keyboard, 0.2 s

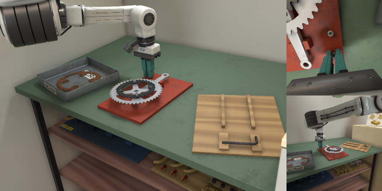R -24 543 1159, 0 100 -1, -78 0 62, 11. Base. Camera 575, -4 48 87, 100 9 0

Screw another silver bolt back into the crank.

> r12 q1 x11
